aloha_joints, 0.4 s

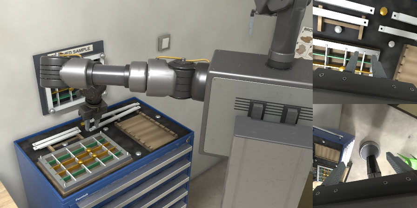R joints 144 -10 -118 69 -78 62 162, 488 12 497, 0 0 -100, 0 -100 0, 110. L joints 82 106 -104 113 -62 -18 -31, 251 668 88, 14 20 -97, 82 -57 0, 34. Torso joints 930. Base. Camera -797 114 850, 85 22 -49, 26 -96 3
[1.431, 1.848, -1.813, 1.965, -1.080, -0.320, -0.540, 0.31, 2.505, -0.174, -2.053, 1.211, -1.365, 1.080, 2.834, 1.00, 0.930, 0.000, 0.000, 0.000]

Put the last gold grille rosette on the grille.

[1.398, 1.623, -1.805, 1.748, -1.062, -0.470, -0.267, 0.31, 2.505, -0.175, -2.054, 1.209, -1.365, 1.081, 2.833, 1.00, 0.930, 0.000, 0.000, 0.000]
